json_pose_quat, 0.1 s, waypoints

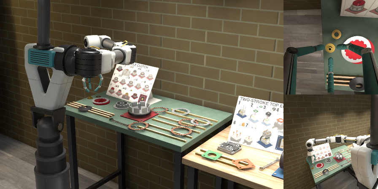R 604 190 55, 3 8 -100, -64 -76 -8, 39, tips 0 -26 199, 22 13 200, -22 13 199. Camera -1306 -1213 827, 83 46 -32, 48 -88 -1
{"arm": {"position": [0.604, 0.190, 0.055], "rotation": [0.043, -0.939, 0.342, -0.001], "gripper": 0.039, "thumb": [0.000, -0.026, 0.199], "index": [0.022, 0.013, 0.200], "middle": [-0.022, 0.013, 0.199]}}

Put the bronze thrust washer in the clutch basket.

{"arm": {"position": [0.609, 0.193, 0.045], "rotation": [0.003, -0.940, 0.343, -0.003], "index": [0.023, 0.013, 0.200]}}
